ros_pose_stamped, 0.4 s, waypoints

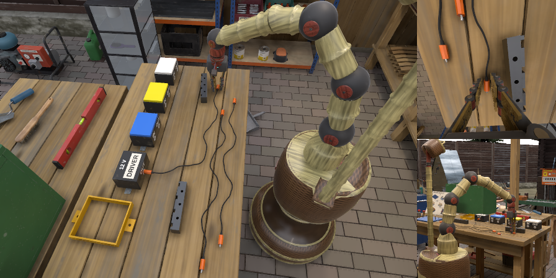R 608 -101 907, 3 -8 -100, 94 35 0, 21. Base. Camera 154 783 1776, 31 -52 -80, -88 -48 -2
pose: {position: {x: 0.6075, y: -0.1009, z: 0.9066}, orientation: {x: 0.572, y: 0.819, z: -0.026, w: 0.036}}
gripper: {position: 0.0212}
base: {forward: 0.0000, left: 0.0000, turn_left: 0.000}

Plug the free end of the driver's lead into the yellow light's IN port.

pose: {position: {x: 0.6079, y: -0.1026, z: 0.9061}, orientation: {x: 0.572, y: 0.819, z: -0.026, w: 0.035}}
gripper: {position: 0.0002}
base: {forward: 0.0001, left: 0.0000, turn_left: 0.000}
